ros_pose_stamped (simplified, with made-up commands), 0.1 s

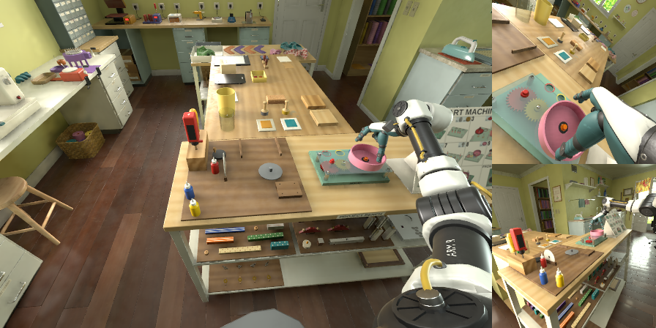R 462 -696 121, 5 2 -100, 99 -16 4, 96, tips 16 -12 123, 24 105 125, 6 107 125, -10 40 71, -21 39 64. Base. Head -23 42. Camera 75 -39 617, 67 -28 -69, -39 -92 0
pose: {position: {x: 0.4624, y: -0.6956, z: 0.1210}, orientation: {x: 0.760, y: 0.650, z: 0.025, w: 0.007}}
gripper: {position: 0.0960}
thumb: {thumb_x: 0.0157, thumb_y: -0.0122, thumb_z: 0.1230}
index: {index_x: 0.0235, index_y: 0.1051, index_z: 0.1245}
middle: {middle_x: 0.0060, middle_y: 0.1066, middle_z: 0.1255}
ring: {ring_x: -0.0099, ring_y: 0.0402, ring_z: 0.0710}
little: {little_x: -0.0212, little_y: 0.0386, little_z: 0.0636}
base: {forward: 0.0000, left: 0.0000, turn_left: 0.000}
head: {pan: -0.399, tilt: 0.740}

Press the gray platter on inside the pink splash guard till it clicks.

pose: {position: {x: 0.4643, y: -0.6792, z: 0.1206}, orientation: {x: 0.760, y: 0.650, z: 0.025, w: 0.007}}
gripper: {position: 0.0782}
thumb: {thumb_x: 0.0147, thumb_y: 0.0048, thumb_z: 0.1250}
index: {index_x: 0.0236, index_y: 0.0921, index_z: 0.1255}
middle: {middle_x: 0.0060, middle_y: 0.0946, middle_z: 0.1255}
ring: {ring_x: -0.0100, ring_y: 0.0403, ring_z: 0.0666}
little: {little_x: -0.0215, little_y: 0.0394, little_z: 0.0594}
base: {forward: 0.0001, left: 0.0000, turn_left: 0.000}
